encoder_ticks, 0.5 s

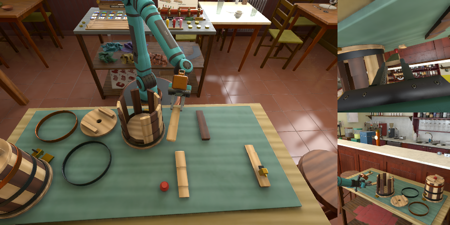R joints -56 -12 133 -92 44 114, 500 374 90, 93 13 -35, -14 99 0, 36. Base. Camera 1002 485 661, -62 -18 -76, -32 95 3
1411,1910,3559,1004,2547,3340,36,0,0,2048

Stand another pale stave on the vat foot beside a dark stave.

1516,1987,3289,1555,2586,2824,26,0,0,2048
